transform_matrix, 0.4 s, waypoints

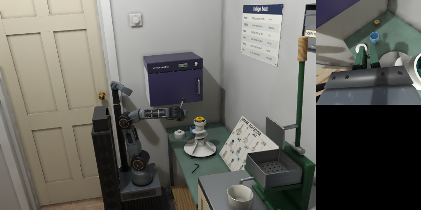R 389 44 237, 46 75 -47, 86 -52 1, 12. Base. Camera 8 -1577 963, 12 93 -36, 99 -15 -6
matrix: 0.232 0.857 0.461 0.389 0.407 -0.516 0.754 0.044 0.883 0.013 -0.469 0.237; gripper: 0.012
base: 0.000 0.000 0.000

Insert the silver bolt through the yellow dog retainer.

matrix: 0.232 0.856 0.461 0.389 0.407 -0.516 0.754 0.044 0.884 0.013 -0.468 0.300; gripper: 0.000
